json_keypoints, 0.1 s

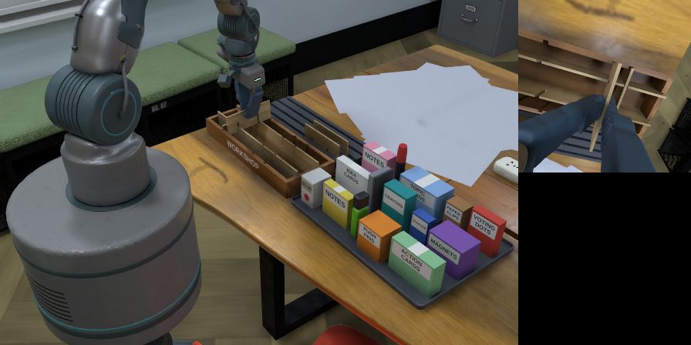R 493 12 842, 6 -1 -100, 36 93 1, 3. Base. Camera -513 -756 1556, 66 48 -58, 57 -82 -3
{"arm": {"points": [485.2, 13.2, 961.7, 488.7, 1.5, 841.8, 496.7, 22.6, 842.1]}, "base": [0.0, 0.0, 0.000]}

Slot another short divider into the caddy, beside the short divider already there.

{"arm": {"points": [484.0, 13.2, 956.9, 487.9, 2.6, 837.0, 495.1, 21.3, 837.2]}, "base": [0.1, -0.1, 0.000]}
